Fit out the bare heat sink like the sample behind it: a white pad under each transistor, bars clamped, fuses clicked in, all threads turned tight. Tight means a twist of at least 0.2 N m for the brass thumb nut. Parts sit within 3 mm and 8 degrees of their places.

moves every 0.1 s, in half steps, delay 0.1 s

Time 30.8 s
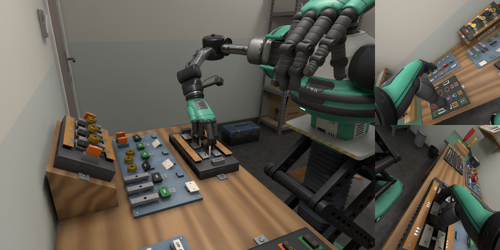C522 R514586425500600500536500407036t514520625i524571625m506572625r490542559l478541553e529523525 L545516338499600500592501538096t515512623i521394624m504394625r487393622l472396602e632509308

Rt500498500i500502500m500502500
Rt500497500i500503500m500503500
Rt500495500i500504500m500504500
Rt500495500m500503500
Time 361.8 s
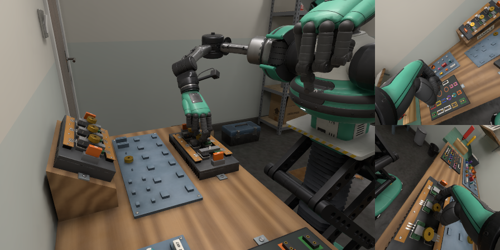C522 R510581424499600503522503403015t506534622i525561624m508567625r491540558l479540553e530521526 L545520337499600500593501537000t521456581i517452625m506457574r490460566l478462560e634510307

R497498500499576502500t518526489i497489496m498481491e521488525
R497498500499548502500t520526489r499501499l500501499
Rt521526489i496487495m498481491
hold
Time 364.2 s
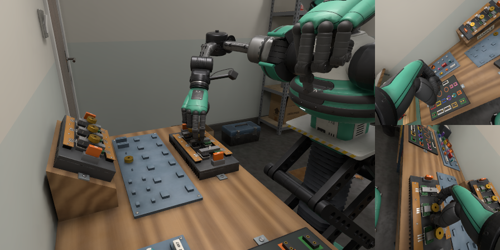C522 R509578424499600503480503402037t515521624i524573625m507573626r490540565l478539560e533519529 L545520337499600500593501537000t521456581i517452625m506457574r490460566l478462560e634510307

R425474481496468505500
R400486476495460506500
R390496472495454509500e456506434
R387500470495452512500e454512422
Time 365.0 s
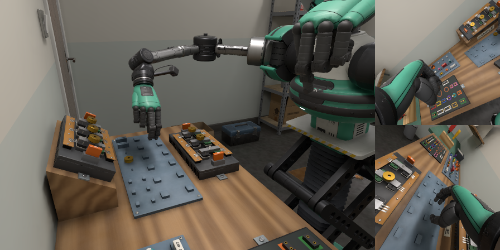C522 R470573413491599494538498407037t515521624i524573625m507573626r490541566l478539560e518521503 L545520337499600499593502537000t521456581i517452625m506457574r490460566l478462560e634510307

R426540482499472510500
R455552488499484507500
R475552495
R489540501
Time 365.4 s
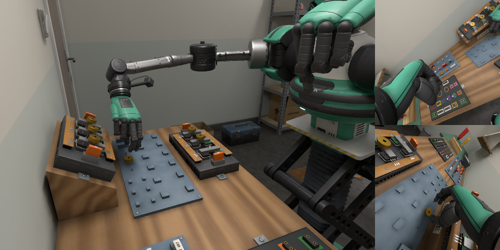C522 R458582409488599491554498416037t515521624i524573625m507573626r490541566l478539560e515527481 L545520337499600500593501537000t521456581i517452625m506457574r490460566l478462560e634510307

R494524500502500501500
R497510500
hold
hold
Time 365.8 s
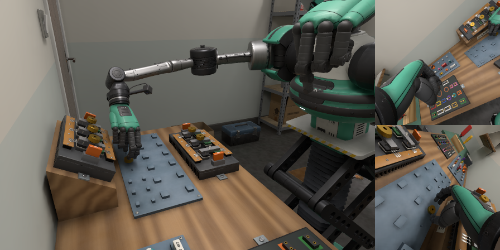C522 R457586409488599491554499416037t515521624i524573625m507573626r490541566l478539560e515530477 L545520337499600500593501537000t521456581i517452625m506457574r490460566l478462560e634510307

hold
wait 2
R500506500
R500514500
R500518500
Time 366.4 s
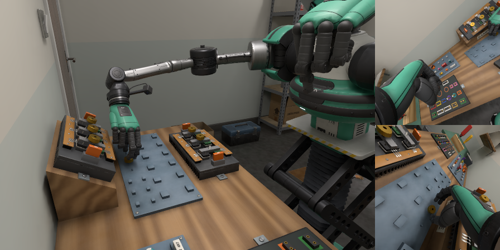C522 R457587409488599492554499416037t515521624i524573625m507573626r490541566l478539560e515530478 L545520337499600500593501537000t521456581i517452625m506457574r490460566l478462560e634510307

R498518499
R498514499
R498508499t500503500i500498500m500497500
R500504500t500509500i500493500m500491500
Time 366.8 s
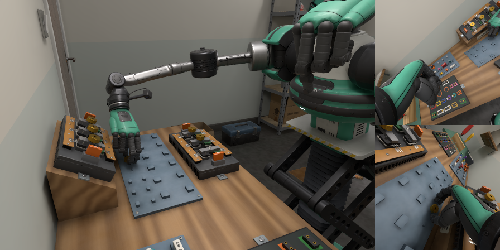C522 R457591409488599491554499416037t515521624i524573625m507573626r490541566l478539560e516532476 L545520337499600500593501537000t521456581i517452625m506457574r490460566l478462560e634510307

Rt500503500i500497501m500499500
Rt500506499i500498500m500497499l500500499
Rt501512497i499495499m499494498r500500497l501500498
Rt501517495i499492498m499490497l501501497
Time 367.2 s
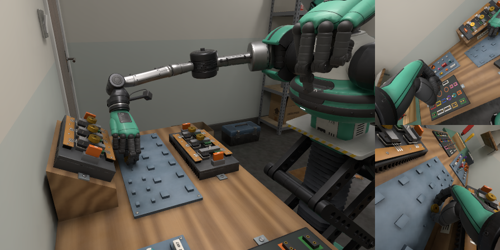C522 R457591409488599491554499416027t515526624i524568626m507569625r490541566l478539559e516533476 L545520337499600500593501537000t521456581i517452625m506457574r490460566l478462560e634510307

Rr500500497
R500498500t501513496i500494498m500494498r500500497l501500497
Rl500500498
Rm500493498r500500497l500500498
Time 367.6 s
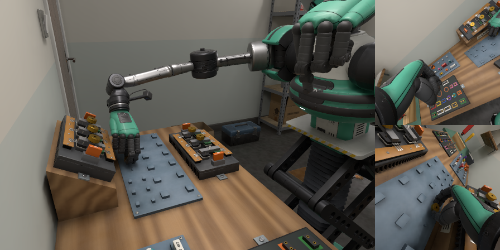C522 R457591409488599492554499416018t516532623i523566625m506564624r490541562l479540556e516533476 L545520337499600500593501537000t521456581i517452625m506457574r490460566l478462560e634510307

Ri499494499r500500497l500500498
Rt501513497l500501498
Rt501514496r500501497l500501498
hold
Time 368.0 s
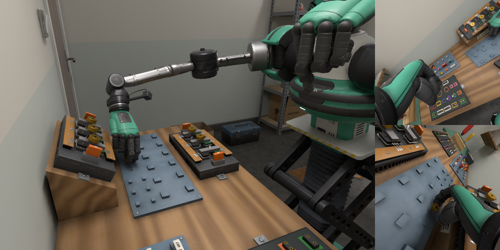C522 R457591409488599492554499416018t516531623i524565625m506564625r491540559l479540553e516533476 L545520337499600500593501537000t521456581i517452625m506457574r490460566l478462560e634510307

hold
R504480501i499493498m500493497r499501499l500501499
R507458504
R519426505500492500500e495460530
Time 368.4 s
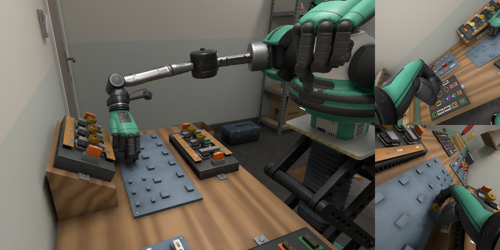C522 R457590409488599492554499416018t516531624i524565625m506564625r490541557l479541552e515532477 L545520337499600500593501537000t521456581i517452625m506457574r490460566l478462560e634510307

R535410506503478500500e498452521
R568430503504448498500e498464506
R601464499507416495500e500482484
R617490494507396495500e500494472
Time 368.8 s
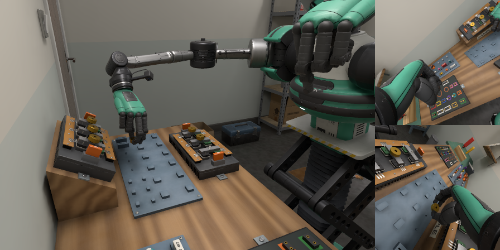C522 R464575410489599491568501426018t516531624i524565625m506564625r490542556l478541551e515524481 L545520338499600500593501537000t521456581i517452625m506457574r490460566l478462560e634510307

R621496493504390495500e502496470
R623498494502390494500e502496470
R622498495500392494500e502496473
R615502495497398495500e502498479
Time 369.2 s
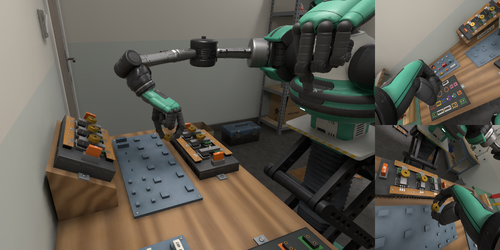C522 R489573409499599490600500493018t516531624i524565625m506564625r490542556l478541551e515523477 L545520337499600500593501537000t521456581i517452625m506457574r490460566l478462560e634510307

R605502494495406496500e503496481
R585506496495424496500e503486481
R565510497495442496500e503484487
R538516498497468497500e500496487
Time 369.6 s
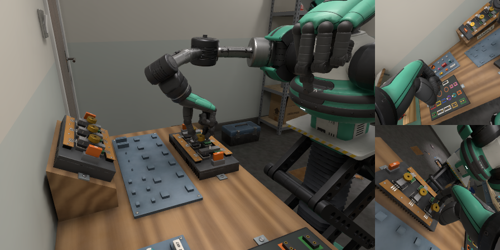C522 R511573408508599490583499556018t516531624i524565625m506564625r490542556l478541551e515521473 L545520337499600500593501537000t521456581i517452625m506457574r490460566l478462560e634510307

R514518499500488497500e501506493
R500512500
hold
hold
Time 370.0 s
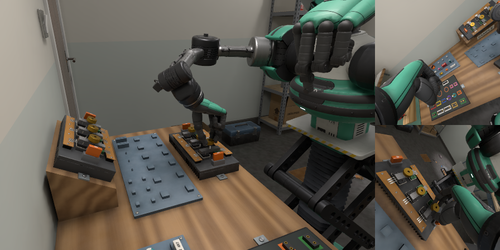C522 R515576407511599490574498567018t516531624i524565625m506564625r490542556l478541551e516521472 L545520337499600500593501537000t521456581i517452625m506457574r490460566l478462560e634510307

hold
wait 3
R503502500502500504500
R506504500504500508500
R506506500502500507500
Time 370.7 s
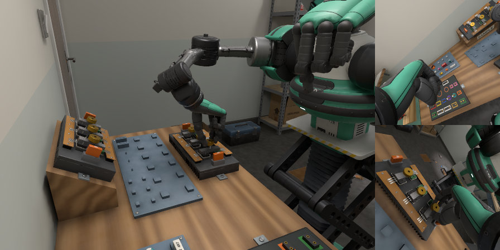C522 R515577407510599490574499567018t516531624i524565625m506564625r490542556l478541551e516521472 L545520337499600500593501537000t521456581i517452625m506457574r490460566l478462560e634510307

R503506500
R502506501t500514496r500501499
R500504500
R500504500
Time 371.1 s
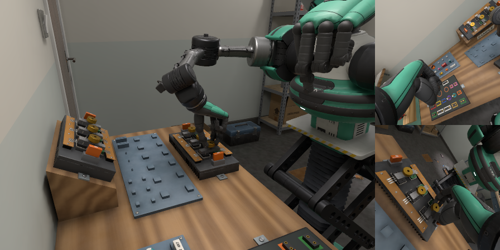C522 R516578407507599491574500567018t516531624i524565625m506564625r490542556l478541551e516521472 L545520337499600500593501537000t521456581i517452625m506457574r490460566l478462560e634510307

hold
hold
hold
hold
R502500501502524501500
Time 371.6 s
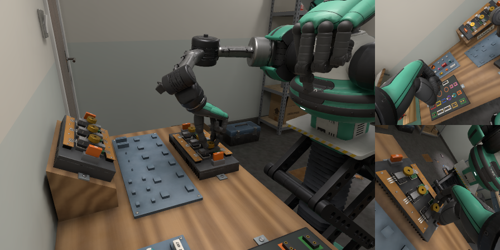C522 R516579407507599491574500567018t516531624i524565625m506564624r490543556l478541551e516521471 L545520337499600500593501537000t521456581i517452625m506457574r490460566l478462560e634510307

R502500501502552501500
R502500501500586500500e496502564
R502500501499610502500
R502500501499620502500e506498607
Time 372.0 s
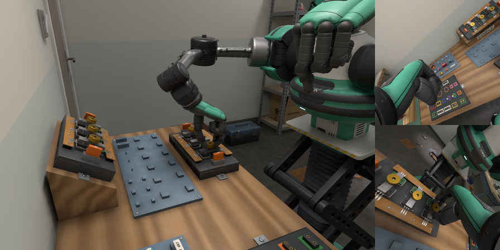C522 R516579408502599490596501528018t515531624i524565625m506564624r490543556l478541551e515522478 L545520337499600500593501537000t521456581i517452625m506457574r490460566l478462560e634510307

R502500501498622499500
R502500501498624499500e523488609
R502500501499622502500
R503500500499610502500e531472581
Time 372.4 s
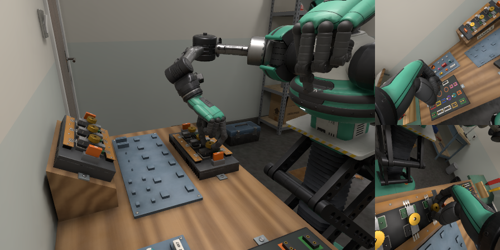C522 R516579408492599492582502443018t515531624i524565625m506564624r490543556l478541551e518521500 L545520338499600500593501537000t521456581i517452625m506457574r490460566l478462560e634510307

R501500498497598500500e527460554
R501500498498590499500
R501500498498582499500
R501500498500576500500
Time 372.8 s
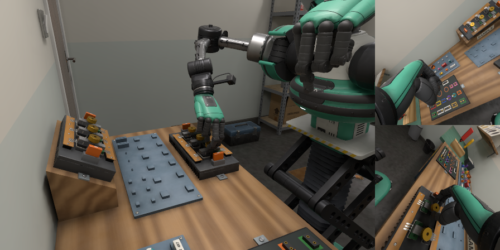C522 R515579408487599499526502404018t515531624i524564625m506564624r490543556l478541551e523513513 L545520338499600500593501537000t521456581i517452625m506457574r490460566l478462560e634510307

R501502498502576501500e500500500 Le500500500
R500502500502582501500e492520491
R498500499500588500500t502515495m500494498
R498500499500598500500
